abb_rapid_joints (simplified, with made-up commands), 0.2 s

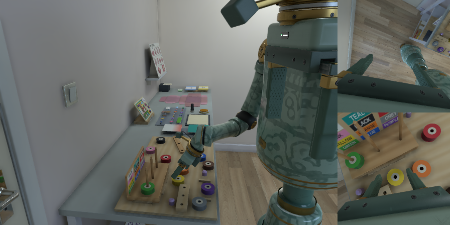R joints 13 12 -43 99 19 -103 98, 428 -134 69, 49 -20 -85, -38 -92 0, 67. L joints 17 138 -16 115 162 -91 32, 292 450 500, 0 0 -100, 0 -100 0, 110. Torso joints 451. Base. Camera 441 725 611, 2 -95 -31, -100 -1 -3
T_ROB_R: MoveAbsJ [13.0,12.1,-42.8,99.4,18.9,-102.9,97.9], v10, fine, tool0;
T_ROB_R: g_MoveTo 67.4;
T_ROB_L: MoveAbsJ [17.4,138.1,-16.0,114.7,161.5,-90.7,32.3], v10, fine, tool0;
T_ROB_L: g_MoveTo 110.0;
Set_torso [451.1];
Set_base [0.0,0.0,0.0];

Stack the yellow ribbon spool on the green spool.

T_ROB_R: MoveAbsJ [13.7,12.4,-44.3,97.2,18.1,-101.5,99.3], v50, fine, tool0;
T_ROB_R: g_MoveTo 63.4;
T_ROB_L: MoveAbsJ [17.4,138.1,-16.0,114.7,161.6,-90.7,32.3], v10, fine, tool0;
